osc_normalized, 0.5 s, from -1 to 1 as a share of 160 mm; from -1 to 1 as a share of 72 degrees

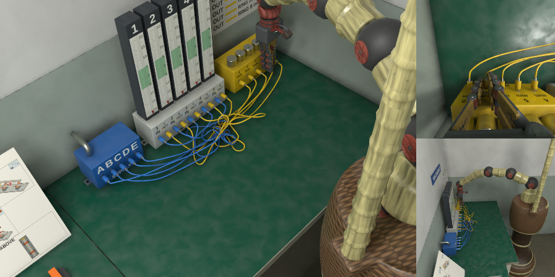R 833 -43 58, -2 -2 -100, -41 91 -1, 12. Base. Camera -396 584 1186, 64 -19 -74, -35 -93 -6

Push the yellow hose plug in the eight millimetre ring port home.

[-0.009, -0.009, -0.005, 0.000, 0.000, 0.000, 1.00, 0.000, 0.000, 0.000]
